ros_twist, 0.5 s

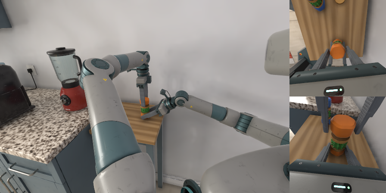R 738 136 878, 44 71 -55, 85 -52 0, 56. L 737 134 972, 0 0 -100, 92 -39 0, 67. Base. Camera -34 251 1388, 89 -14 -44, -18 -98 -5

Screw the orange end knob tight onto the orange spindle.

right_twist: {linear: {x: 0.000, y: 0.000, z: 0.000}, angular: {x: 0.00, y: 0.00, z: 0.00}}
right_gripper: {position: 0.046}
left_twist: {linear: {x: 0.000, y: -0.001, z: 0.000}, angular: {x: 0.00, y: 0.00, z: -0.67}}
left_gripper: {position: 0.049}
cmd_vel: {linear: {x: 0.000, y: 0.000}, angular: {z: 0.000}}
